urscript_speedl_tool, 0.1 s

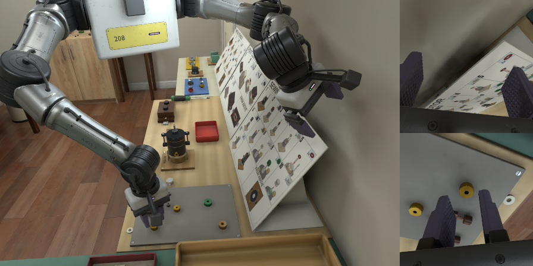R -155 559 491, 0 100 0, -84 1 -54, 30. L 242 283 517, 60 79 13, -65 57 -50, 94. Base. Camera 1415, -3 53 85, 100 5 0

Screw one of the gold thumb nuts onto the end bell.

speedl(in_tool([-0.003, -0.003, 0.094, 0.00, 0.00, 0.00]), a=5) # right
rq_move(173) # right
speedl(in_tool([0.000, 0.000, 0.000, 0.00, 0.00, 0.00]), a=5) # left
rq_move(0) # left
set_base([0.000, 0.000, 0.00])
